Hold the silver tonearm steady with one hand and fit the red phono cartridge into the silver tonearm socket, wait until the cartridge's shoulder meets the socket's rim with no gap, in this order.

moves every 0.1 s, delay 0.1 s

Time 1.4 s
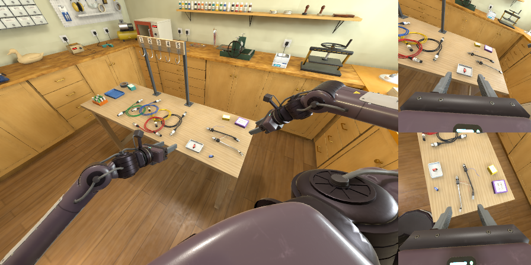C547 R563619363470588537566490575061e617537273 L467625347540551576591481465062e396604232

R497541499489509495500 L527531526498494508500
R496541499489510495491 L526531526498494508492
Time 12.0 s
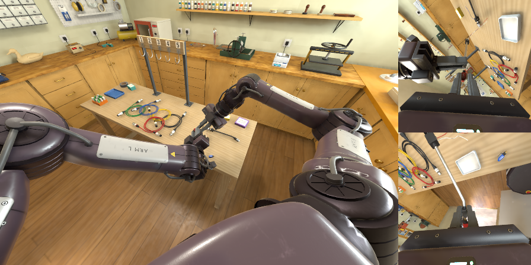C547 R498616362436577496554541426011e595567313 L494610355499520598429568485014e434538278

hold
hold
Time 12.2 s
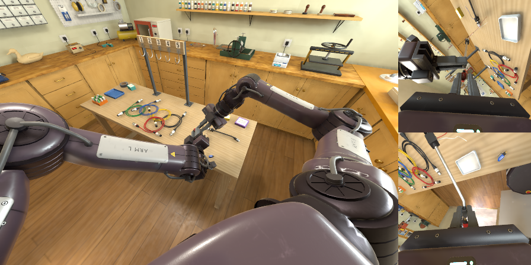C547 R498616362436577496554541426011e595567313 L494610355499520598429568485014e434538278

hold
hold
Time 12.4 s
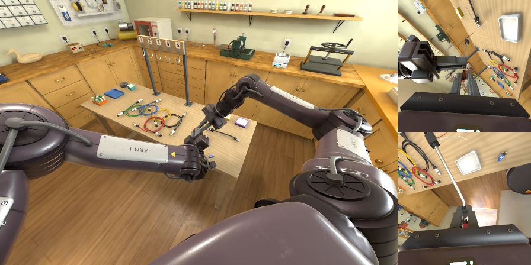C547 R498616362436577496554541426011e595567313 L494610355499520598429568485014e434538278

hold
hold
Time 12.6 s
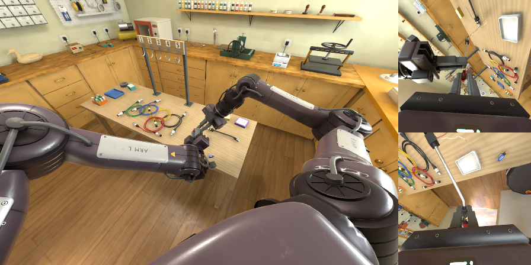C547 R498616362436577496554541426011e595567313 L494610355499520598429568485014e434538278

L500501499499499501500
L501502501498498502500
